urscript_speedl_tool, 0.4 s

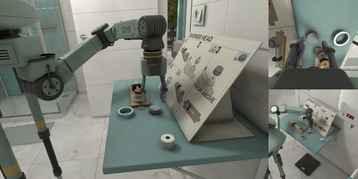R 56 266 559, 0 100 0, -100 0 -7, 55. Camera 327, -2 38 92, 100 6 0

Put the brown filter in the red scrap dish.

speedl(in_tool([-0.140, 0.080, -0.066, 0.00, 0.00, 0.00]), a=5)
rq_move(137)
